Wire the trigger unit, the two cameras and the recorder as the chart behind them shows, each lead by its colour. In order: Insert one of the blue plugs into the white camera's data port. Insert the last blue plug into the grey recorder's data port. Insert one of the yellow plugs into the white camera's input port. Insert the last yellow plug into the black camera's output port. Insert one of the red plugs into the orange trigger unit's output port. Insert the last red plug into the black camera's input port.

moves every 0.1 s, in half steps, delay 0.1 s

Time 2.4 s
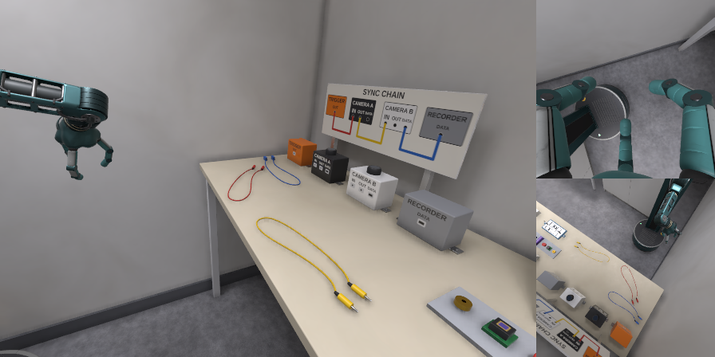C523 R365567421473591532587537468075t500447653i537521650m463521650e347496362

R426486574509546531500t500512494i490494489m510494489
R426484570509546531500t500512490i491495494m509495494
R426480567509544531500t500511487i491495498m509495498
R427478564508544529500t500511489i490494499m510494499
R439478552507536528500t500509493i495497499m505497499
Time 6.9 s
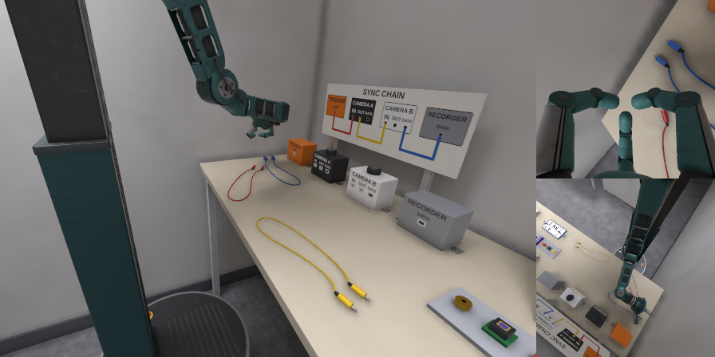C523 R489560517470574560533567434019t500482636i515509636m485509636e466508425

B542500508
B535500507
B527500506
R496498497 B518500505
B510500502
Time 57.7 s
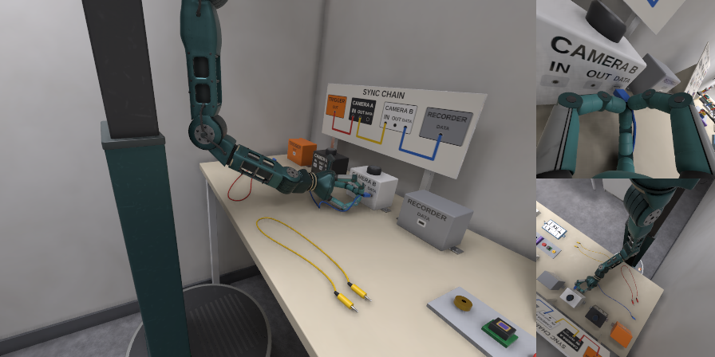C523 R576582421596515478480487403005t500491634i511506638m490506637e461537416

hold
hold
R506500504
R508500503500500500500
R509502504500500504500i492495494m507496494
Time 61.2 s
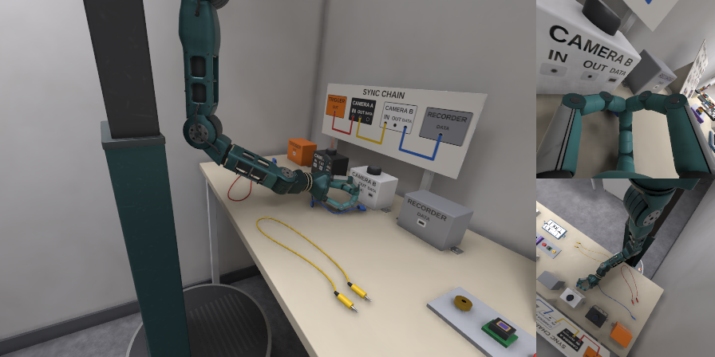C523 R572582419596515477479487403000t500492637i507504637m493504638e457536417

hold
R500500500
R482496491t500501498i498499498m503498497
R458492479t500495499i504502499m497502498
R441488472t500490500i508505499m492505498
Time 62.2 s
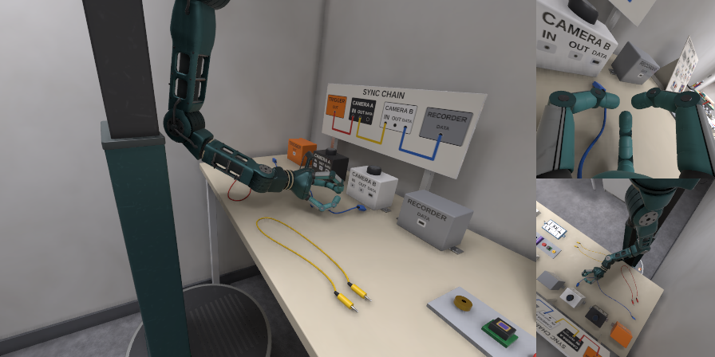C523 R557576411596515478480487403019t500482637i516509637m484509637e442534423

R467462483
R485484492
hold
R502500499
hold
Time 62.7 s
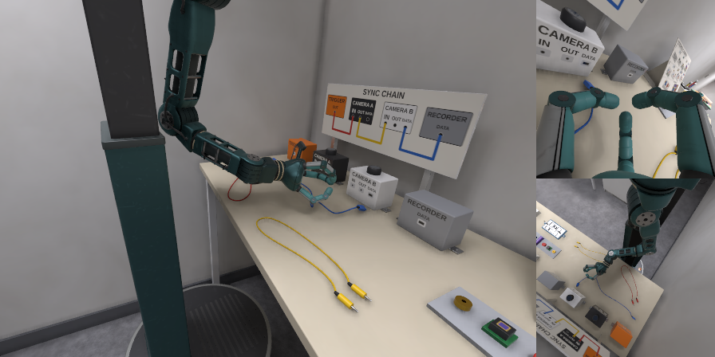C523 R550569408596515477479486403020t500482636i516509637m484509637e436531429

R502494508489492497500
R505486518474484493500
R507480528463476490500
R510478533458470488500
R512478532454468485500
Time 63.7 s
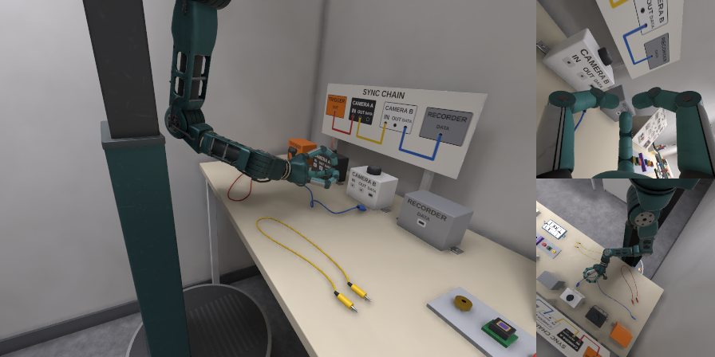C523 R554561421599495513507437422020t500482636i516509637m484509637e442533428

R507480528455466483500
R509480527458468483500
R509480527458466483500
R507480528457466482500
R507480526457466482500
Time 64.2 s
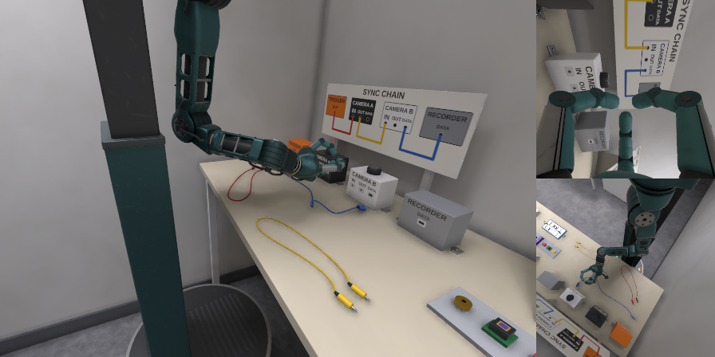C523 R556555429589492544514412455020t500482636i516509637m484509637e448535424

R507482526459466481500
R507482523460466482500
R507482523460466482500
R507482523459466481500
R506484524459466481500
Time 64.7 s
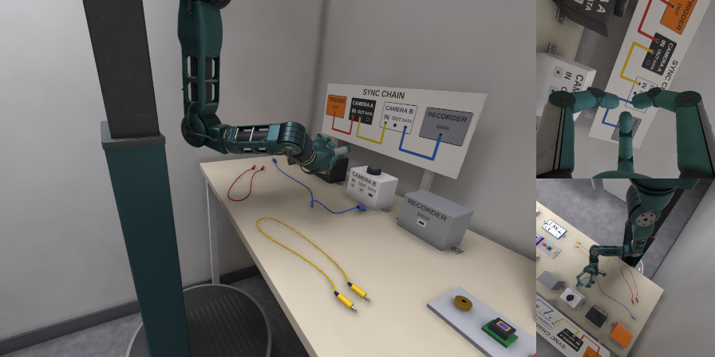C523 R557551436571501570506400495020t500482636i516509637m484509637e456536420

R506484524460466482500
R506484524461468482500
R506484524460466480500
R506484524458464479500
R507484526459466481500
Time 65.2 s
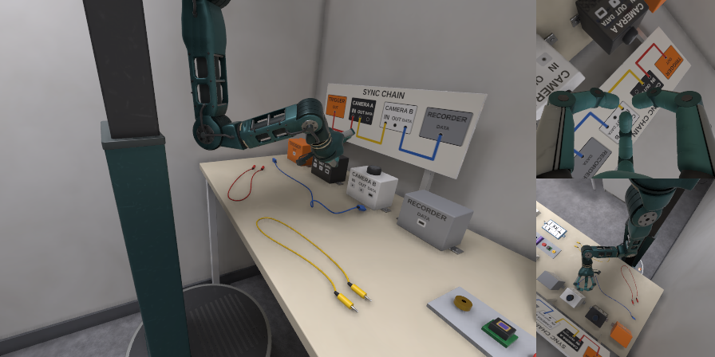C523 R558547442549519585486405529020t500482636i516509637m484509637e466537416

R507486526459468481500
R507488526460466480500
R507488526460466480500
R507488528460466480500
R506490529459466481500
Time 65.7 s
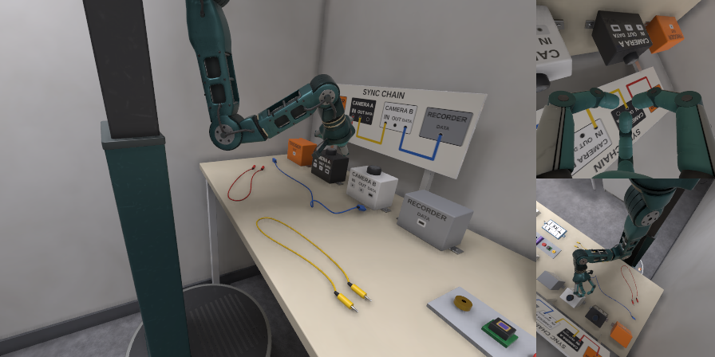C523 R559545449528544585458426552020t500482636i516509637m484509637e477536415

R507492530459466481500
R507494532459466481500
R508498534459466481500
R507500535460466482500
R507502535459466485500
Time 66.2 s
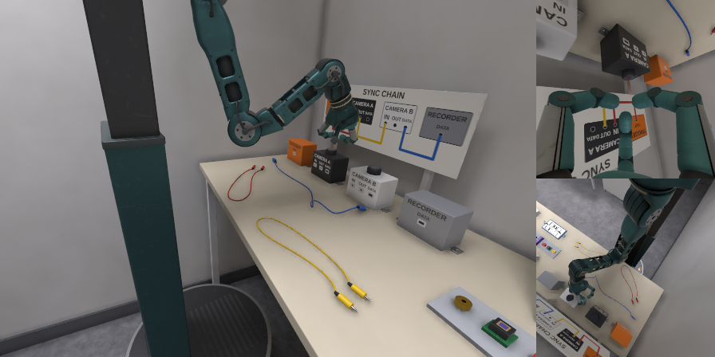C523 R560544456514570570431456557020t500482636i516509637m484509637e487534419

R507502535458466483500
R507504535458466483500
R505506536458468483500
R504504525469478489500
hold
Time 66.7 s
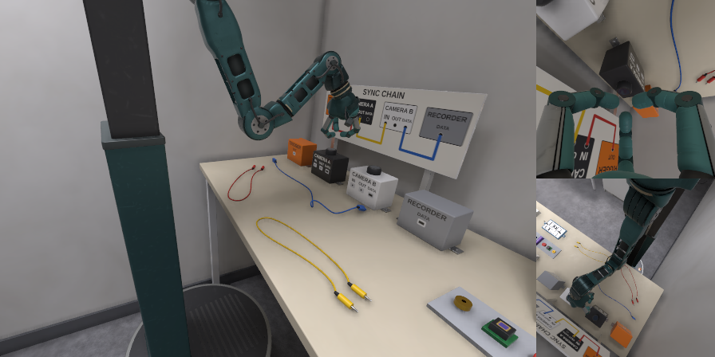C523 R562545464508590543411487544020t500482636i516509637m484509637e493531428

R500500500
hold
R500500500500498500500
R501502511487490496500
R502502526470478490500
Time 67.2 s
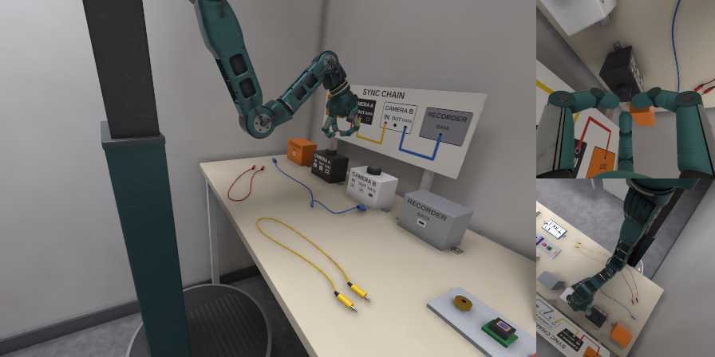C523 R562546465508592537409491541020t500482636i516509637m484509637e493530430

R502502530465474489500
R502502526469478489500
R500502513481488494500
hold
hold
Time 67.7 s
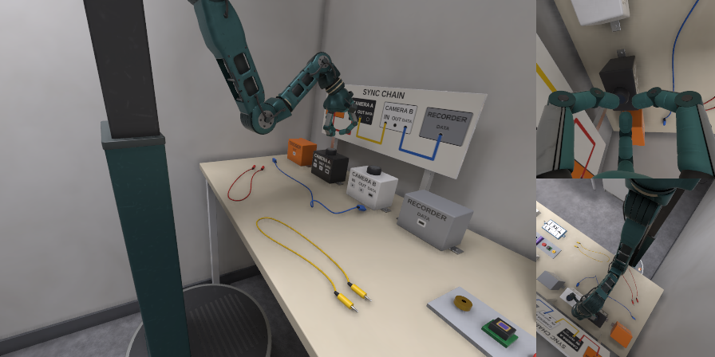C523 R562547470510598516403506525020t500482636i516509637m484509637e494529436

hold
hold
B499500493
B498500480
B497500462
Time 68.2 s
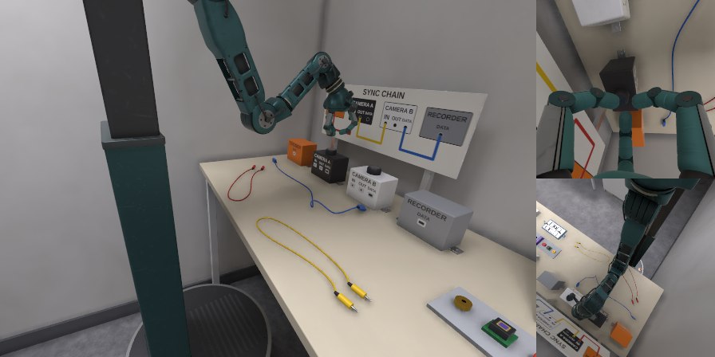C523 R563546470510598516403506525020t500482636i516509637m484509637e494529436

B496500446
R502500495 B495500435
B494500428
B493500427
B493500429
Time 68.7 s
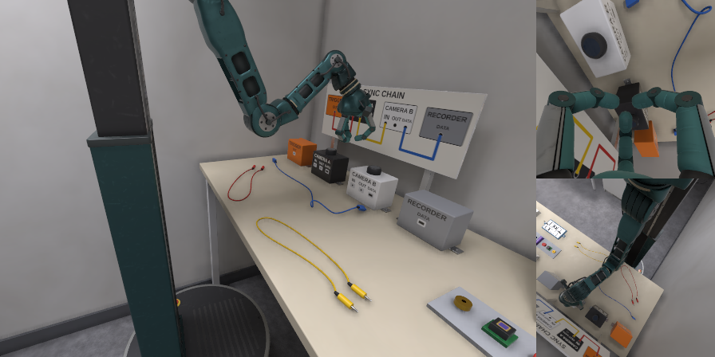C523 R571546446513598513410506543020t500482636i516509637m484509637e497529425

B494500437
B496500450
R501500502 B497500466
R502500504 B499500483
R500500504
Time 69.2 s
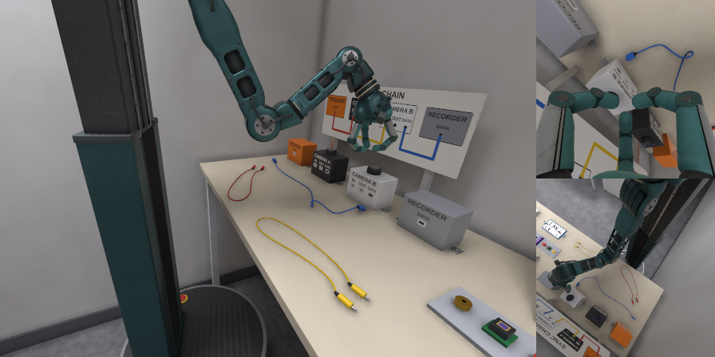C523 R574546419515598511420506560020t500482636i516509637m484509637e498529414

R500500504
hold
hold
hold
R489518497493496486500
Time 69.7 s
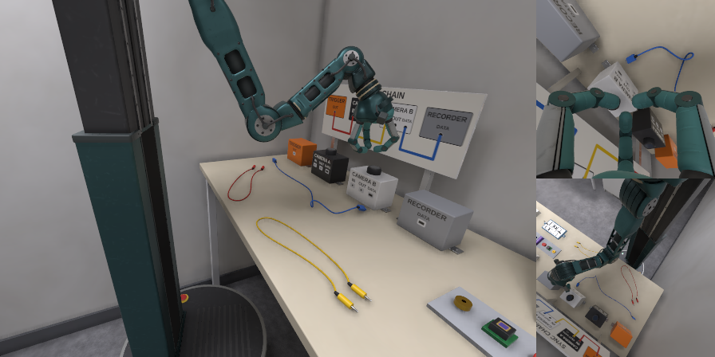C523 R574546418516598510421506561020t500482636i516509637m484509637e498529413

R478538491485492472500
R467554488481488463500
R465556489479484459500
R468558490479480459500
R475558490480478461500
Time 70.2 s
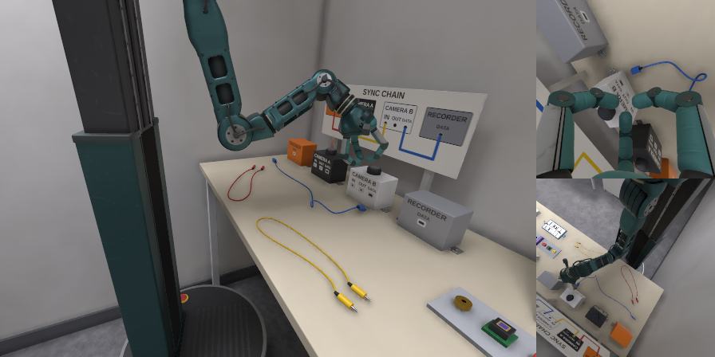C523 R569556416537593501421532552020t500482636i516509637m484509637e476536410

R485558492481474463500
R489556497480470465500
R492552497482466469500
R495550498485464474500
R497548499486462482500
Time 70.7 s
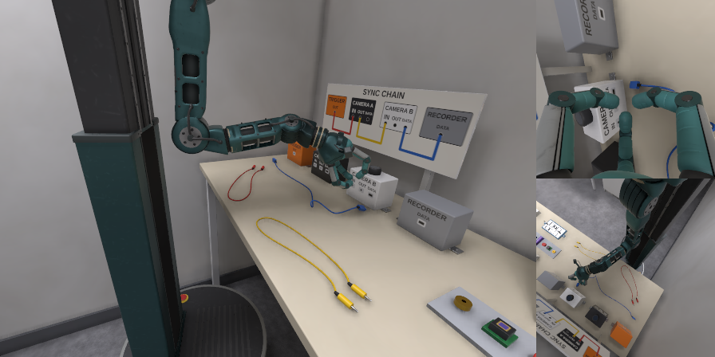C523 R566569414564577498426563525020t500482636i516509637m484509637e451536405

R502542499486462487500
R509524500490470489500
R507514501494478496500
R505512502496484505500e513502507
R504514500496486506500
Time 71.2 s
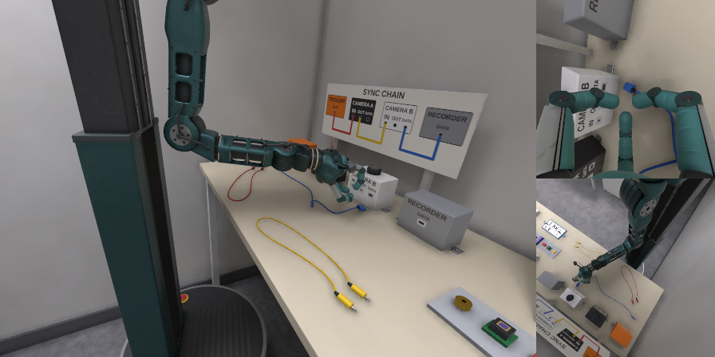C523 R566578414571570509430571498020t500482636i516509637m484509637e449535407

R504514500496486506500
R506508499496484505500
R506512499496486502500
R506510499496486502500
R504510500496486505500
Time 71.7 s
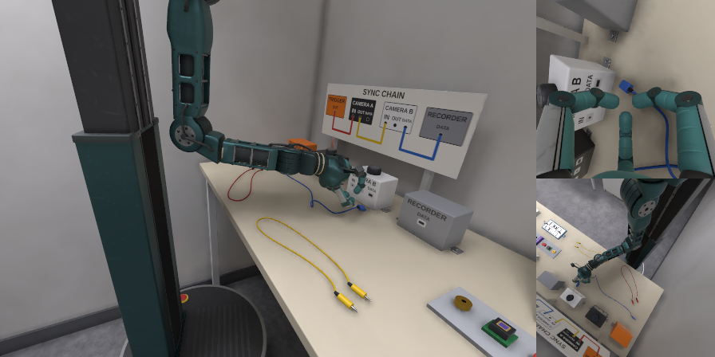C523 R568581414567573516428568487020t500482636i516509637m484509637e452536408

R509514500493480508500
R515520499492472515500
R512518496494476514500
R505510497497488508500
hold
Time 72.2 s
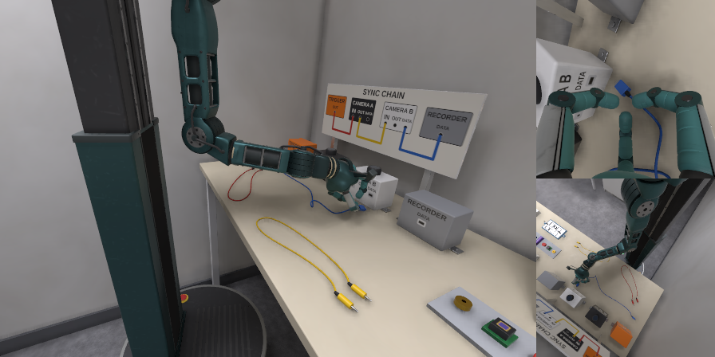C523 R570585414557579523427561470020t500482636i516509637m484509637e461537407

R500498500
hold
hold
hold
R502500499
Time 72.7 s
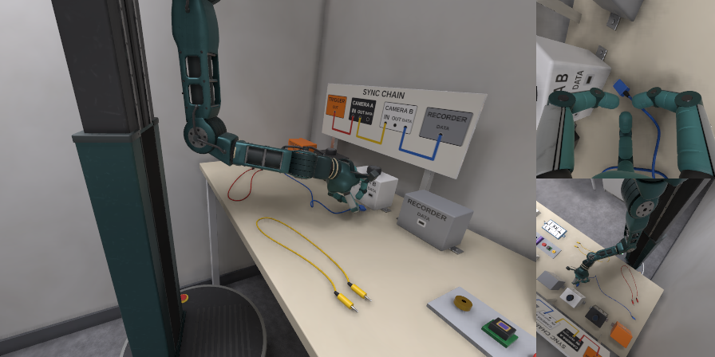C523 R570586414555580524427560469020t500482636i516509637m484509637e461537407

hold
hold
R511496503495490512500
R522496507490484521500
R527508509491488518500
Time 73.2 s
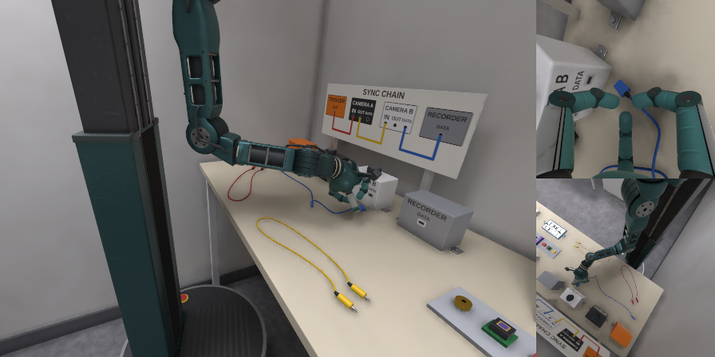C523 R571585415551583524426556464020t500482636i516509637m484509637e463537407

R523528511
R514528509
R505516504
hold
R500502500
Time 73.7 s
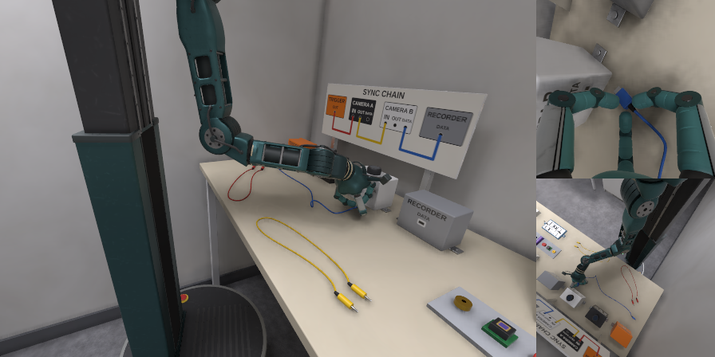C523 R575590416545586524424551460020t500482636i516509637m484509637e471536406

hold
hold
Rt500504500i497498500m503498500
R500502500t500506500i495497500m505497500
hold
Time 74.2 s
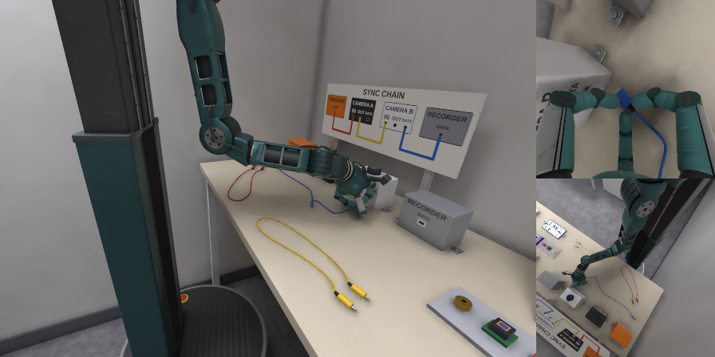C523 R575590416545586524424551460017t500484637i515509637m485509637e471536406

R500502500t500505500i495497500m505497500
Rt500500499i498499498m503498497
Rt500501498i495497496m506497495
Rt500501497i495497495m507496493
Ri496498497m505497495
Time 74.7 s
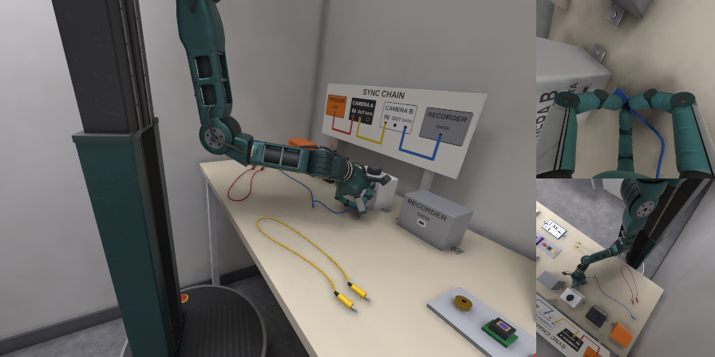C523 R575591416545586524424551460011t500486636i511506636m487507637e472536406

Rt500502499i498499499m504498497
Rm501499500
Rt500502500i498499500m503498499
Ri497499499m504498498
R499496498t500503499i497498498
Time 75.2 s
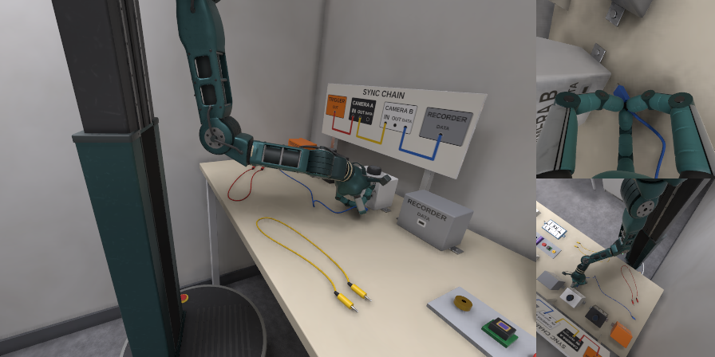C523 R575591416545586524424551460006t500488635i509505635m490506636e472536406

R496488497m504497497
R494478496i496498498
R488466495t500503499m505497497
R488464495
R492478497i496498497
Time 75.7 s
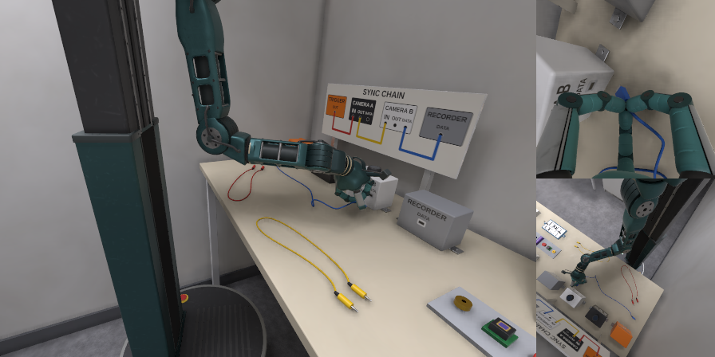C523 R573585415545586524424551460003t500491634i509505635m491505635e470536406

Rt500502499i495497497m506497497
hold
hold
R487496502506498490500t500502499m506496496
R474492507511496481500i494497496
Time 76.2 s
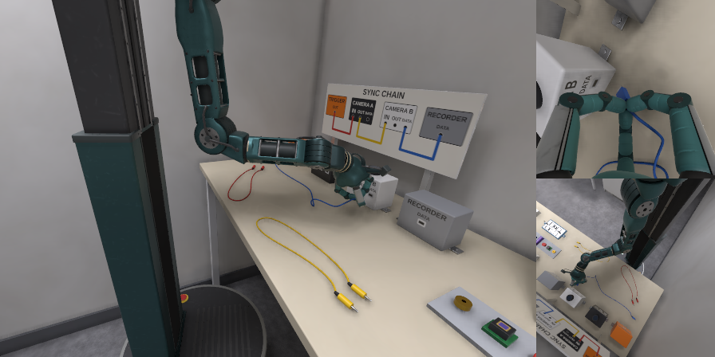C523 R573584415545586524424551460003t500491634i509505635m491505636e468536406

R460490509514498475500t500503499m507496495
R454488512515500472500i494496496
R448496513515502472500
R446504517513504473500
R438520520511508478500
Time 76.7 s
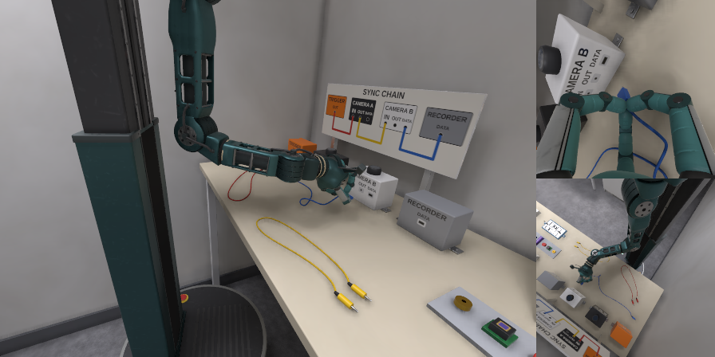C523 R562581418563570534438571467002t500492635i509505636m491505636e455536409

R438532520508508485500
R458542515504506491500
R485542506
R500534500
R504520498
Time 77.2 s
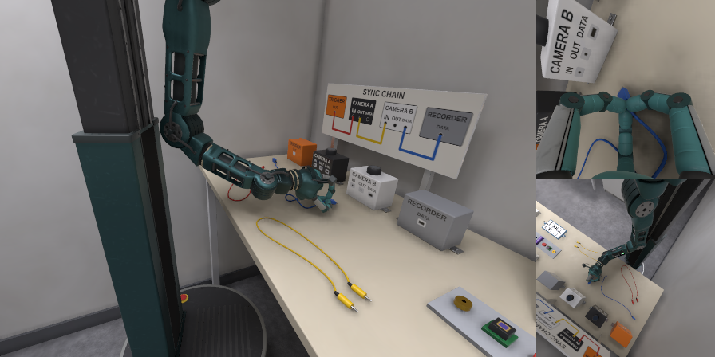C523 R552590422571562534444579474002t500492635i509505636m491505636e445535411

R502508499
R500504500i493496495
hold
hold
Rt500502499i494497496m506496496
Rt500497500i499500498m501499498
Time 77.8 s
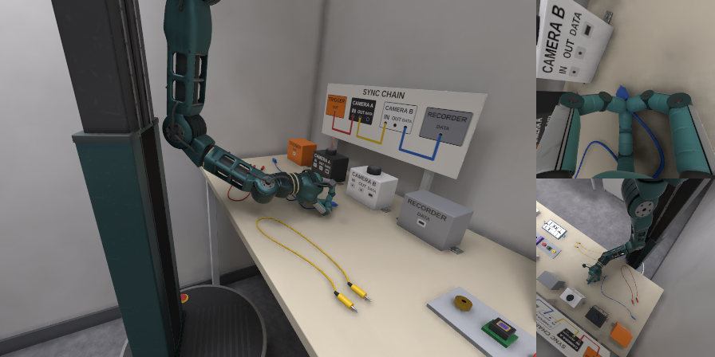C523 R552591422571562534444579474002t500492635i509505636m491505636e447535411

Rt500492502i505503500m495503500
Rt500490502i507504500m493504500
Ri508504501m493504501
Ri507504502m493504502
Ri506504502m494504502
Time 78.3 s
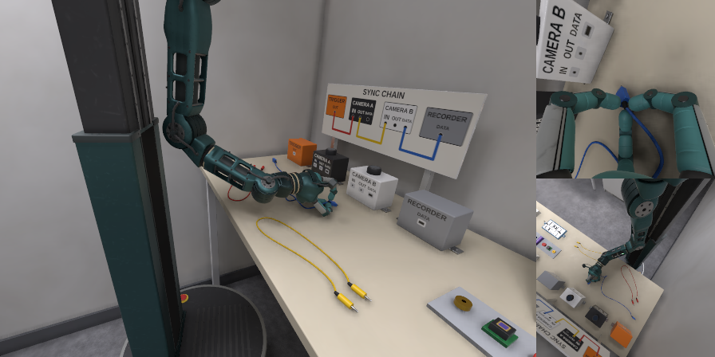C523 R552591422571562534444579474015t500483636i513507635m487507635e447535411

Ri505503502
R498504501i505503502m495503502
R498502501
R492496497i504502502
R479488490
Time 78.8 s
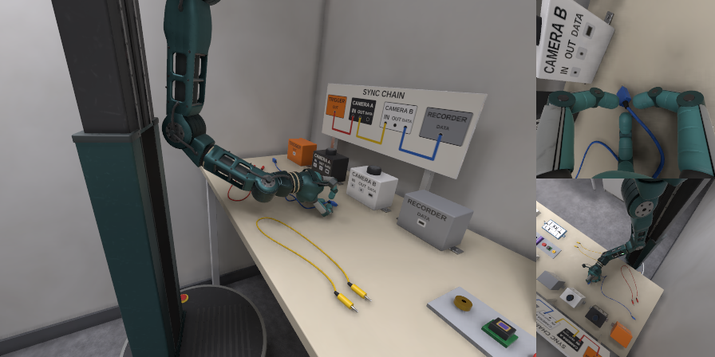C523 R552591422571562534444579474023t500481636i517510636m483510636e446535411

R468474485i501501502m499501501
R473468487i498499500m502499500
R486478494i497498499m503498499
Rm503498499
Ri498499499
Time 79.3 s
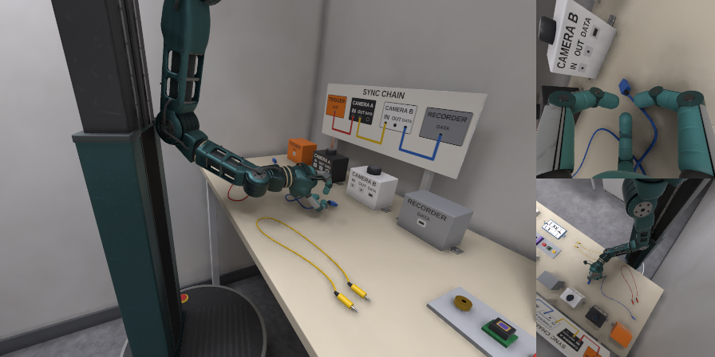C523 R547586420571562534444579474023t500481636i518510637m483510637e441534415

hold
hold
R516494496496494506500
R533486494494488514500
R539480493491488522500
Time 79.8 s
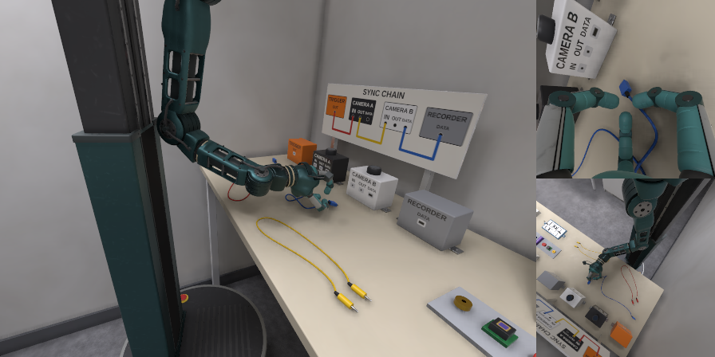C523 R549585419568564535443577471021t500481637i516509637m484509637e442534414

R531482495490490528500
R519484497486494530500
R509488500484498531500
R502494504483502533500
R499498507482504534500
